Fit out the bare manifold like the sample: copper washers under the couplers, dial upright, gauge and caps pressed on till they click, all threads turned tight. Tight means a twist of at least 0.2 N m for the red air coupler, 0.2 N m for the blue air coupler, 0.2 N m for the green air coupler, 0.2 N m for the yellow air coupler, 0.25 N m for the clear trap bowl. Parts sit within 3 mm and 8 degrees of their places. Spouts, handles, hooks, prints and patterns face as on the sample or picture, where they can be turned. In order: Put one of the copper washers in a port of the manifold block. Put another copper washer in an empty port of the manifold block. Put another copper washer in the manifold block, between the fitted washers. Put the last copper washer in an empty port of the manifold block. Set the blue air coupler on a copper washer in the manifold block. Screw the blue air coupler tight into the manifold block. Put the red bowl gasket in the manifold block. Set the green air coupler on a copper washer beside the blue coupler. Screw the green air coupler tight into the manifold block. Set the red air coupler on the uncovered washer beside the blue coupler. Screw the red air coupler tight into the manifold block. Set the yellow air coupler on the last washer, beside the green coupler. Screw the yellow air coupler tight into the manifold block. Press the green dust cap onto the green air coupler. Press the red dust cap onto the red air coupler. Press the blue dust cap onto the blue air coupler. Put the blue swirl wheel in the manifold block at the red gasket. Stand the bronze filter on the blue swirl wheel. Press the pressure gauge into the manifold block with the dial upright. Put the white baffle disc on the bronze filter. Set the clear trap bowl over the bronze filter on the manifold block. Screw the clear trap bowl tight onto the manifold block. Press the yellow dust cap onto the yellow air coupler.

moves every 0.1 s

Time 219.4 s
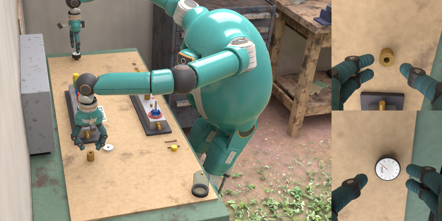C531 R399718762500600500465500594053t500465646i512534647m488534647e469636779 L448719560500600500404500471035t500527645i512475647m488474647e523655566

R497503503500501500500
R500500500
hold
L500502500
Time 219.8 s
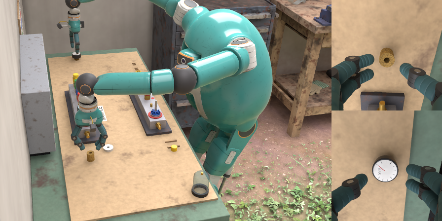C531 R399718762500600500465500594053t500465646i512534647m488534647e469636779 L448719560500600500404500471035t500527645i512475647m488474647e523655566

L499511499
L499520498
L500522499
L500519500501500500500
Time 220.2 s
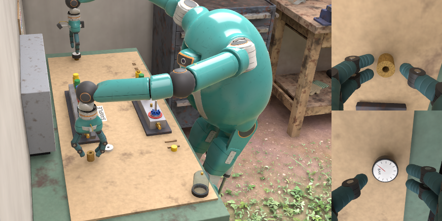C531 R399718762500600500465500594053t500465646i512534647m488534647e468636779 L448727559500600500404500471035t500527645i512475647m488474647e522658567

L500510500
L500503500500500500500
hold
Lt500495500i500505500m500505500
hold
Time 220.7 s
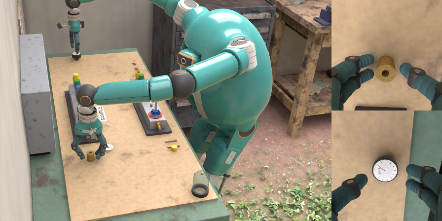C531 R399718762500600500465500594053t500465646i512534647m488534647e469636779 L448728559500600500404500471033t500526645i512476647m488475647e522660567

Lt500495500i500505500m500505500
Lt500495500i500505500m500505500
Lt500495500i500505500m500505500
Lt500495500i500505500m500505500
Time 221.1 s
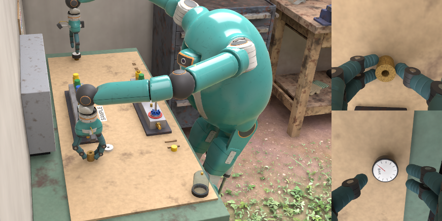C531 R399718762500600500465500594053t500465646i512534647m488534647e469636779 L448728559500600500404500471021t500519646i512482647m488481647e522660567

Lt500499500i500505500m500502500
Lt500498499i500501499
Lt500495498i500503498m500504498
Lt500493497i500503498m500505498
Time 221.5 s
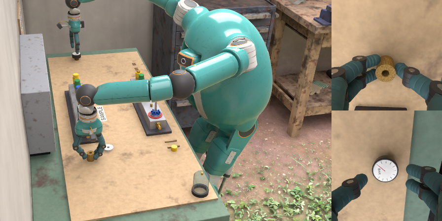C531 R399718762500600500465500594053t500465646i512534647m488534647e469636779 L448728559500600500404500471019t500519646i512484647m488482647e522660567

Lt500494498i500503499
Lm500504499
hold
hold
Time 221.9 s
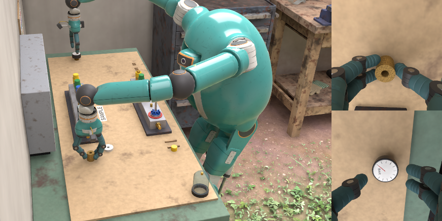C531 R399718762500600500465500594053t500465646i512534647m488534647e469636779 L448728559500600500404500471018t500518645i512484646m488482647e522660567

L500492501
L502482503i500504499
L511474512
L520471523m500505498
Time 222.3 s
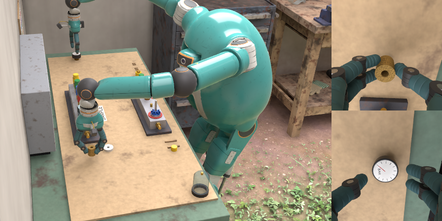C531 R399718762500600500465500594053t500465646i512534647m488534647e469636779 L450722562500600500404500471018t500518645i512484646m488482647e524656565

L527471532e527475483
L532473537
L534477540
L535479541
